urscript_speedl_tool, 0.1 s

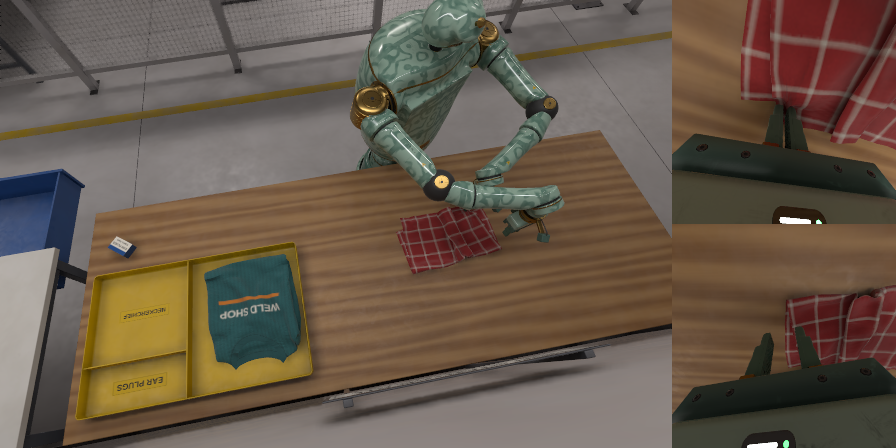R 563 1031 451, 1 100 0, -92 1 -39, 31. L 469 1124 590, -1 100 0, -96 0 -28, 5. Base. Camera 1137, -2 91 42, 100 3 0

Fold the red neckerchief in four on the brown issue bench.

speedl(in_tool([0.000, 0.000, 0.000, 0.00, 0.00, 0.00]), a=5) # right
rq_move(182) # right
speedl(in_tool([-0.005, 0.009, 0.000, 0.02, 0.00, 0.01]), a=5) # left
rq_move(244) # left
set_base([0.000, 0.000, 0.00])
